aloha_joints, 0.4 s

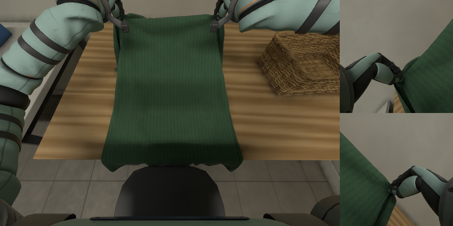R joints 116 69 -94 105 45 -61 105, 703 -168 184, 57 1 -82, 82 10 57, 0, tips 17 30 105, 18 42 106, 4 37 105. L joints 77 55 -37 105 46 -82 77, 701 170 184, 57 0 -82, -82 8 -57, 0, tips 10 -30 105, 18 -43 106, 3 -44 108. Torso joints 124. Base. Head 0 48. Camera 220 0 403, 42 0 -91, 0 -100 0
[1.336, 0.953, -0.654, 1.835, 0.803, -1.434, 1.352, 0.01, 0.010, -0.030, 0.105, 0.018, -0.043, 0.106, 0.003, -0.044, 0.108, 2.019, 1.202, -1.637, 1.841, 0.792, -1.070, 1.834, 0.00, 0.017, 0.030, 0.105, 0.018, 0.042, 0.106, 0.004, 0.037, 0.105, 0.124, 0.000, 0.000, 0.000, -0.001, 0.837]

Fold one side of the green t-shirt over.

[1.443, 0.992, -0.601, 1.885, 0.923, -1.551, 1.364, 0.00, 0.018, -0.068, 0.083, 0.015, -0.019, 0.092, 0.005, -0.027, 0.098, 2.153, 1.268, -1.614, 1.894, 0.918, -1.120, 1.768, 0.00, 0.018, 0.065, 0.085, 0.014, 0.016, 0.090, 0.005, 0.026, 0.097, 0.093, 0.000, 0.000, 0.000, -0.002, 0.837]
